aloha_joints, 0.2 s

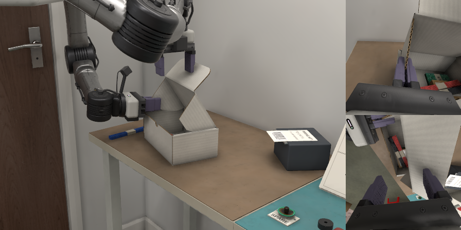R joints 60 14 -84 109 61 -97 -29, 384 33 238, 1 1 -100, 86 51 2, 76. L joints -5 17 -62 99 -82 -91 98, 317 120 110, 87 48 -8, 48 -88 -2, 2. Torso joints 491. Base. Camera 497 -1054 480, -10 94 -32, 99 11 0
[-0.092, 0.298, -1.086, 1.725, -1.435, -1.591, 1.710, 0.02, 1.044, 0.243, -1.470, 1.897, 1.061, -1.688, -0.509, 0.81, 0.491, 0.000, 0.000, 0.000]

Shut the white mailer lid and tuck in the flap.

[-0.093, 0.299, -1.087, 1.727, -1.436, -1.590, 1.718, 0.00, 1.019, 0.305, -1.488, 2.015, 0.970, -1.659, -0.454, 0.38, 0.491, 0.000, 0.000, 0.000]
